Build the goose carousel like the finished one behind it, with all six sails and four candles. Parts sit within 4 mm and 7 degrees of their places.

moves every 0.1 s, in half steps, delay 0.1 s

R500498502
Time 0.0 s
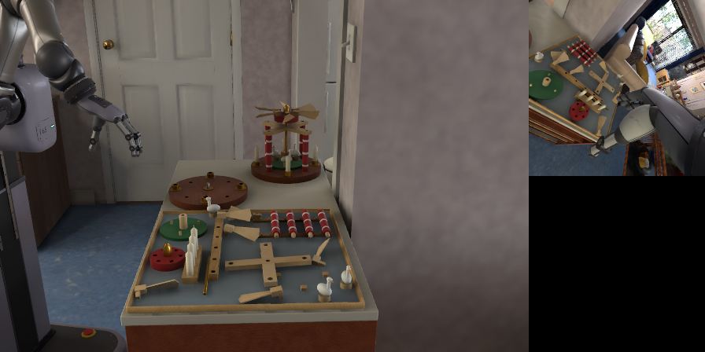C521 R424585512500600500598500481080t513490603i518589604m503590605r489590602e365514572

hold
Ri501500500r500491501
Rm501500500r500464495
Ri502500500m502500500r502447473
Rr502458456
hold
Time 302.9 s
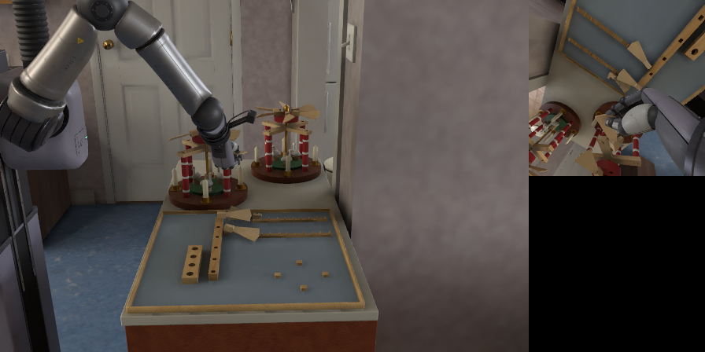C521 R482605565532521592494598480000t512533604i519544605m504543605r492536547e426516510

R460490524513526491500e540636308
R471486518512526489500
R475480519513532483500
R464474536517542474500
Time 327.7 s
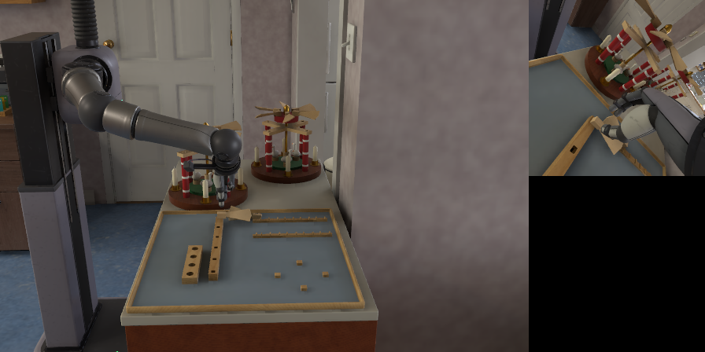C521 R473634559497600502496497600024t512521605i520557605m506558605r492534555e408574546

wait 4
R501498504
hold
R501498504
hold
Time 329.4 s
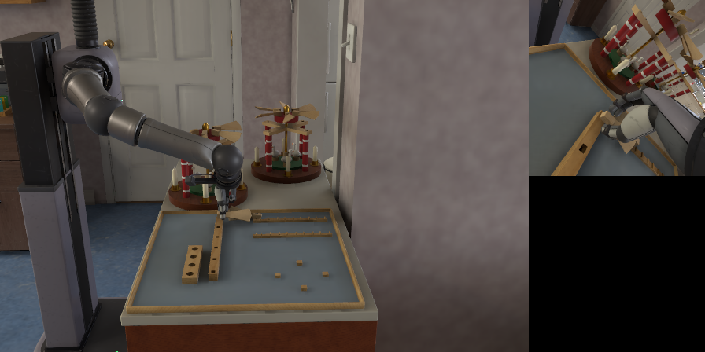C521 R474642559496600504498496600024t512521605i520557605m506558605r492534555e410577547

Ri500494500m500495500
Rt500506500i500494500m500495500
Rt500505500i500494500m500495500
Rt500505500i500494500m500495500
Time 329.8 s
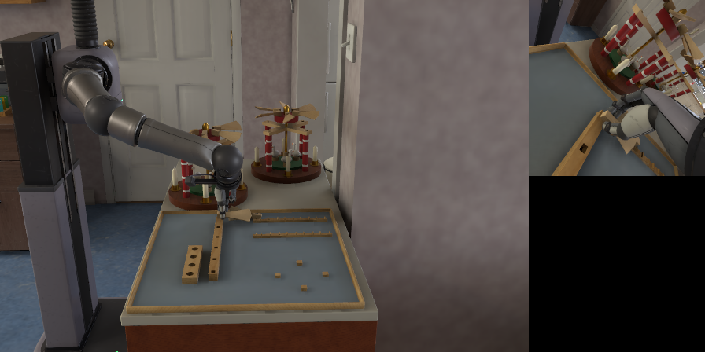C521 R474642559496600504498496600014t513526605i520552606m505553605r492534555e410577547

Rt500505500m500495500
Rt500504499i500497499m500499500
R498500502t501511496i499494497m499496498r500500498
Rt502518493i498491496m499493496
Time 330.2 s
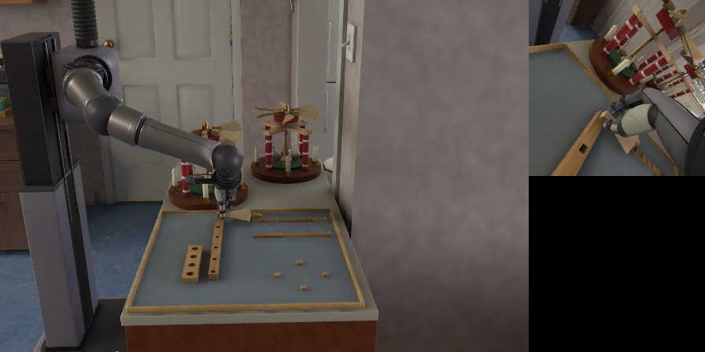C521 R474642559496600504497496600009t513528605i520549606m506550606r492534555e410577547

Rt502519492i498490496m499492495r500500497
Rm500492496
Rr500500498
R500498502r500500498
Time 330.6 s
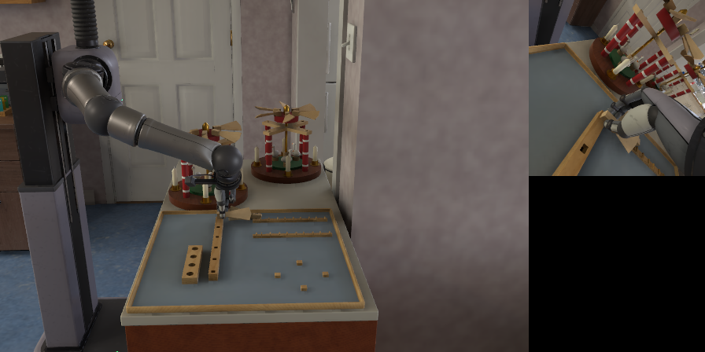C521 R474642559496600504498496600007t513529604i521548605m505550605r492534553e410577547

hold
Rr500500498
hold
Ri497490496r500500498
hold
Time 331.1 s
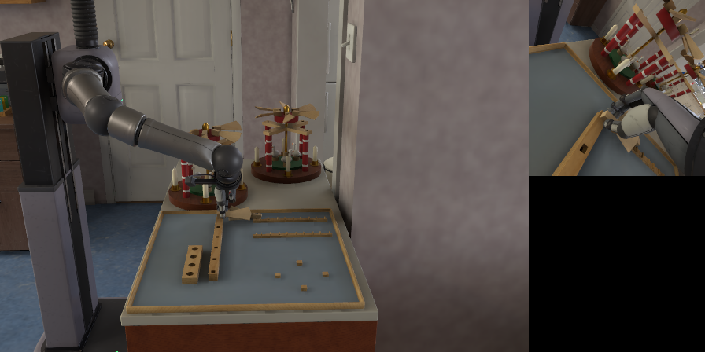C521 R474642559496600504498496600007t513529604i521548605m506550605r492534550e410577547

R500494502
R500478502r500501499
R499454506500496500500
R497424517504486497500
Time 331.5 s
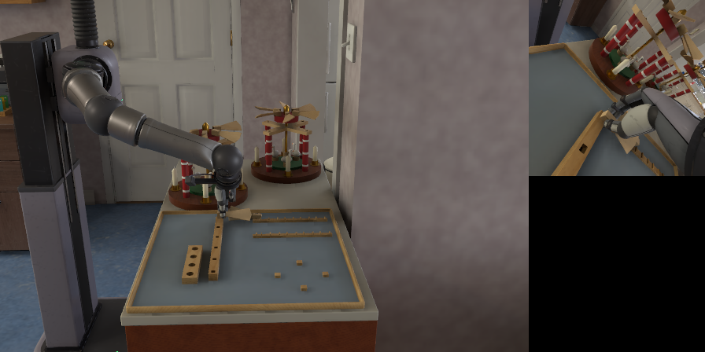C521 R474642559496600504497496600007t513530604i519549605m506550605r492534548e410577547

R498402531505474493500
R497386546506462491500r500501499
R497378556508452490500
R497376566510446488500e518478507
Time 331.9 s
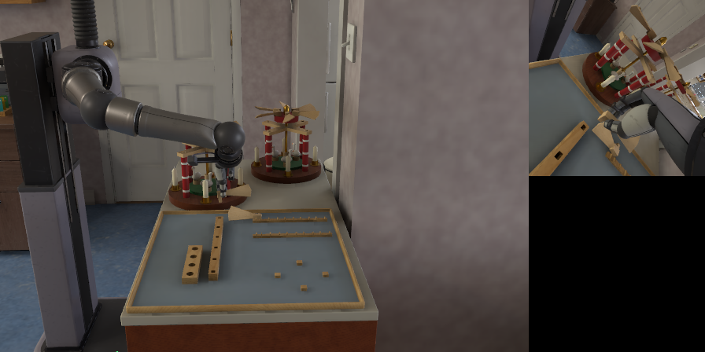C521 R474627563499600505485494599007t512530604i519549605m506550605r492535548e409572546

R495380575510442488500e523480512
R491392586508440488500
R489402596504436489500
R485418607502432489500
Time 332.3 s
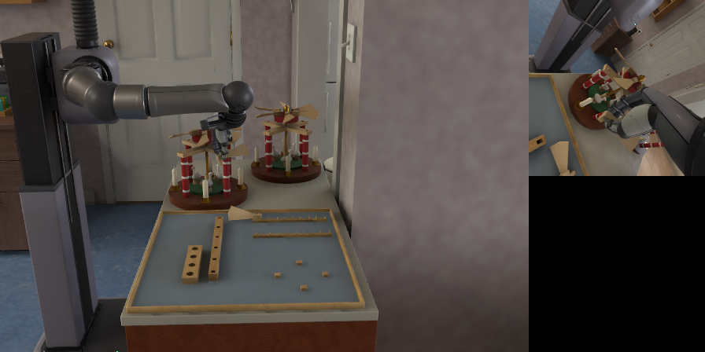C521 R473607575503599511453492588007t512530604i519549605m506550605r492536547e412568548

R480430614500428490500
R475442617496428493500
R473452616493428493500
R466464611489428496500e553460550
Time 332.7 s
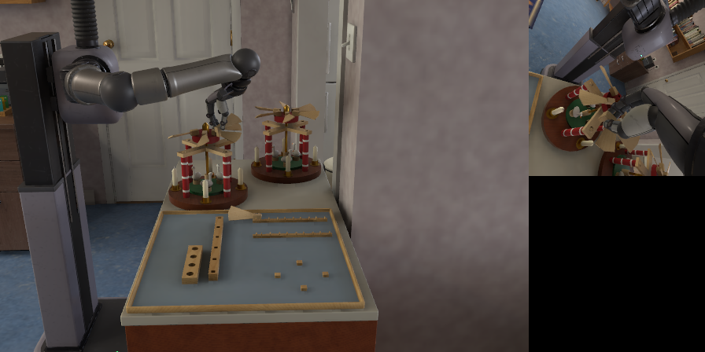C521 R470594594505599513421496561007t512530604i519549605m506550605r492536547e420564553

R460478604483430497500e548444556
R455494591480434500500e540440555
R454512577476440503500e536446556
R462532555482454504500e525460544
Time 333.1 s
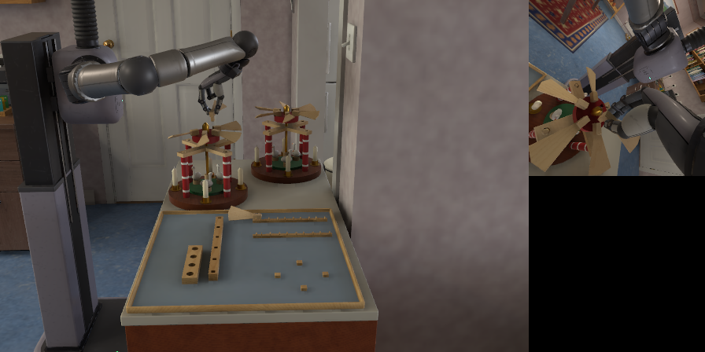C521 R464589611503600505403501524007t512530604i519549605m506550605r492536547e429556563

R476544533488472502500e516476529
R489536515e507490513
R495520505498496500500e501496504
hold
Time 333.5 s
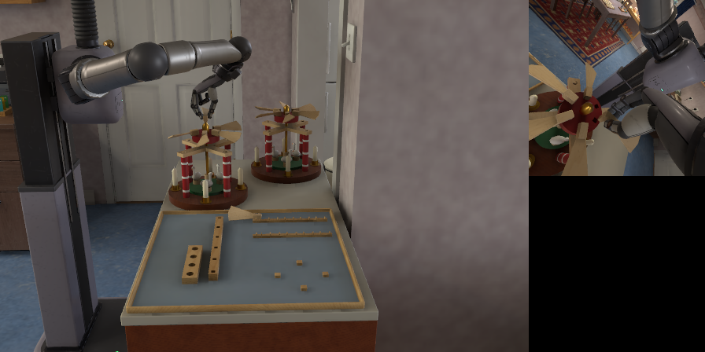C521 R459596618501600497400501503007t512530604i519549605m506550605r492536547e432550569

Rt504517494
hold
hold
R504498499495498507500
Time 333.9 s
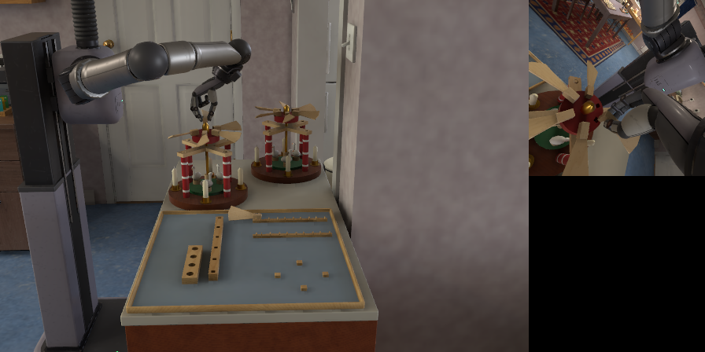C521 R459596618501600497400501502007t513529604i519549605m506549605r492536547e432550569

R506500499493496514500
R506500499493496514500e515494522
hold
hold
